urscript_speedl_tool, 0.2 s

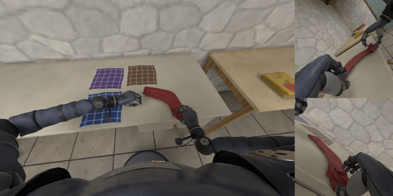R 205 562 267, -6 83 55, -10 -56 83, 47, tips 15 16 124, 21 79 125, 4 78 125, -13 79 122, -28 81 109. L -58 517 320, 48 85 22, -77 53 -36, 8, tips 15 -35 124, 21 -58 125, 4 -58 125, -12 -59 122, -28 -61 109. Base. Head -5 55. Camera 1394, 0 82 57, 100 0 0

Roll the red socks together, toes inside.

speedl(in_tool([0.002, -0.049, 0.022, 0.00, 0.02, 0.01]), a=5) # right
rq_move(128) # right
set_thumb([-0.003, 0.007, 0.000]) # right
set_index([0.000, 0.000, 0.000]) # right
set_middle([0.000, 0.000, 0.000]) # right
set_ring([0.000, -0.008, 0.000]) # right
set_little([0.002, -0.005, -0.001]) # right
speedl(in_tool([0.000, 0.000, 0.000, 0.00, 0.00, 0.00]), a=5) # left
rq_move(234) # left
set_thumb([0.000, 0.000, 0.000]) # left
set_index([0.000, 0.000, 0.000]) # left
set_middle([0.000, 0.000, 0.000]) # left
set_ring([0.000, 0.000, 0.000]) # left
set_little([0.000, 0.000, 0.000]) # left
set_base([0.000, 0.000, 0.00])
set_head([0.00, 0.00])
